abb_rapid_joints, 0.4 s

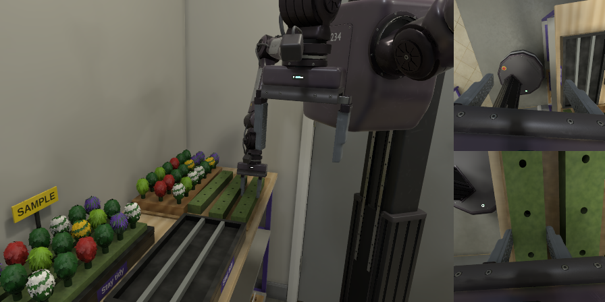R joints 35 96 -109 115 -10 -9 33, 162 -395 44, 10 17 -98, 86 -51 0, 50. L joints 157 62 -135 137 -82 31 -159, 332 258 417, 0 0 -100, 72 -70 0, 110. Torso joints 837. Base. Camera 566 690 546, -26 -93 -28, -96 26 2
T_ROB_R: MoveAbsJ [34.8,96.4,-109.5,114.6,-10.0,-8.9,32.6], vmax, fine, tool0;
T_ROB_R: g_MoveTo 49.6;
T_ROB_L: MoveAbsJ [156.9,62.2,-135.1,137.0,-82.5,30.5,-158.9], vmax, fine, tool0;
T_ROB_L: g_MoveTo 110.0;
Set_torso [837.1];
Set_base [0.0,0.0,0.0];

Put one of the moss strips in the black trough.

T_ROB_R: MoveAbsJ [36.4,104.6,-104.5,123.1,-17.2,-9.4,33.6], vmax, fine, tool0;
T_ROB_R: g_MoveTo 40.6;
T_ROB_L: MoveAbsJ [156.9,62.2,-135.1,137.0,-82.5,30.5,-159.0], vmax, fine, tool0;
Set_base [-0.1,0.0,0.0];
